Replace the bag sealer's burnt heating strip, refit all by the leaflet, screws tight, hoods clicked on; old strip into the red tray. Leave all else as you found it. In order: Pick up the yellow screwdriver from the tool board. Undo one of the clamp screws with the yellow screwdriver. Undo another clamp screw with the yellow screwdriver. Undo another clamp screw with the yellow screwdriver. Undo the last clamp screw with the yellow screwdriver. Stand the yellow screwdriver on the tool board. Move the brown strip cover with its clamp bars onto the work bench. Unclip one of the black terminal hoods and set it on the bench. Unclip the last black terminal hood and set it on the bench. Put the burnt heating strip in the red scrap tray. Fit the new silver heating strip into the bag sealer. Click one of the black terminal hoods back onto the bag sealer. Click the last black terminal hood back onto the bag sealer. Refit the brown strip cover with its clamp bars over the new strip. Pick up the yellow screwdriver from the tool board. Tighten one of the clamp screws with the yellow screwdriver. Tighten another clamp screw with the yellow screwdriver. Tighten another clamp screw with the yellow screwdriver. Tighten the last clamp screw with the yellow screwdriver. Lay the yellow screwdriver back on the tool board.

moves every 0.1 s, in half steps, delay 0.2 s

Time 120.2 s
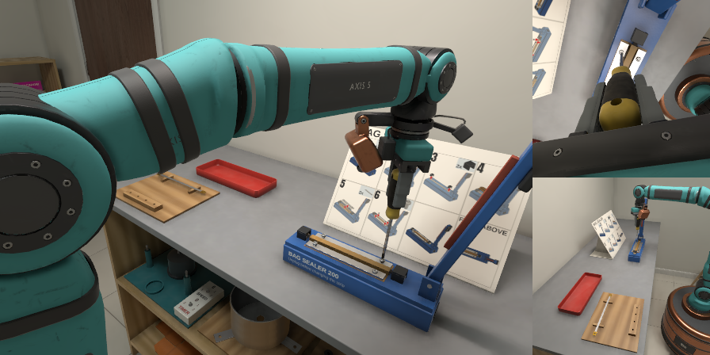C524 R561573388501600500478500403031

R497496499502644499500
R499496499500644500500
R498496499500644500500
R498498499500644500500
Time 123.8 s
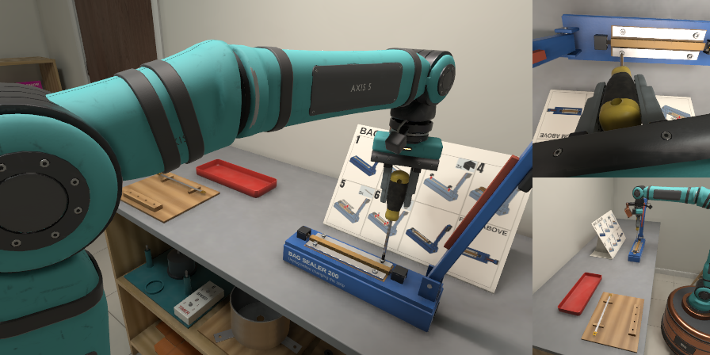C524 R561574388501600499404501528031

R496500498500352502500
R496500499500350500500
R497500498500350500500
R497500497500350500500
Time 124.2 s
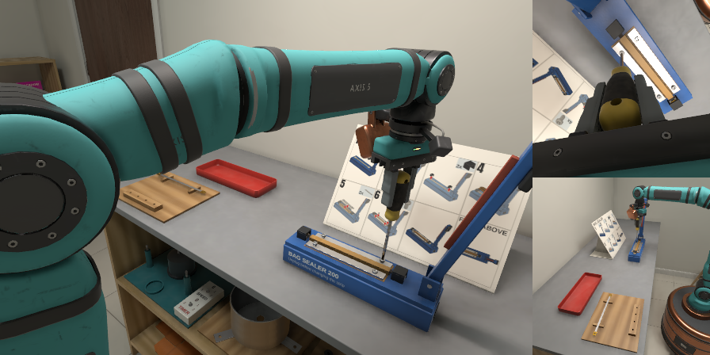C524 R561574388501600499420500440031

R498500497500352500500
R497500497500354500500
R498500498500384500500
R498500498498428500500
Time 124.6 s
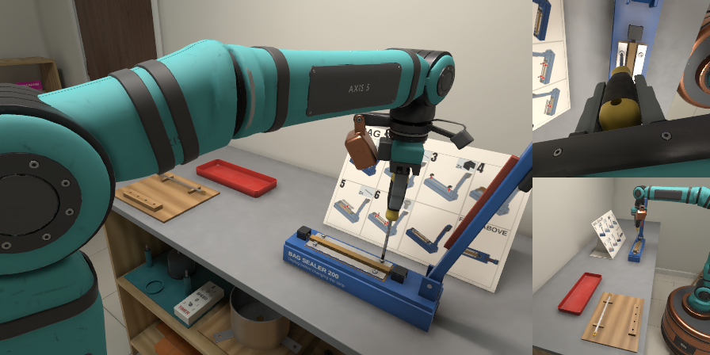C524 R561574388501600501490501401031

hold
hold
hold
hold
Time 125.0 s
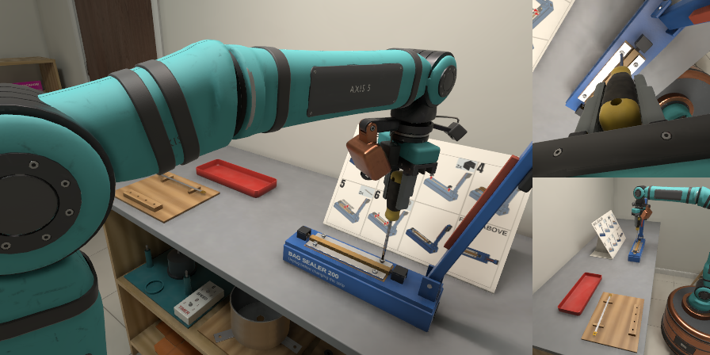C524 R561574388501600501530501404031

R496492499
R496486499500502500500
R497476497500510500500
R497472497500524500500
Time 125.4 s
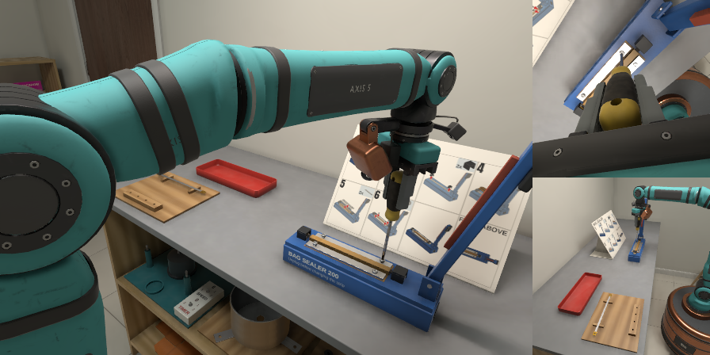C524 R561574388501600501530500405031

R495478494502550501500
R496486493502578501500
R494492491502608500500
R493494489502630502500
